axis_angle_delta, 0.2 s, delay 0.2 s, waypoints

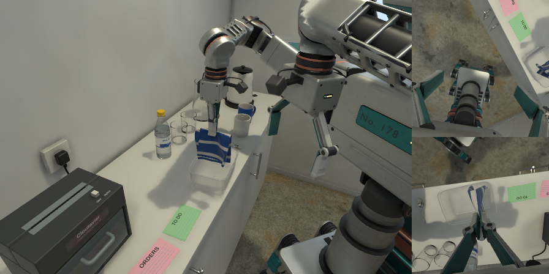R 474 -323 240, 0 0 -100, 65 76 0, 3. L 419 -14 349, 0 0 -100, 0 -100 0, 144. Camera 745 336 656, -30 -80 -53, -94 33 3

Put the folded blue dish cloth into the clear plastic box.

right position: 0.1 0.3 -1.6; gripper: 0.0
left position: 0.0 0.0 0.0
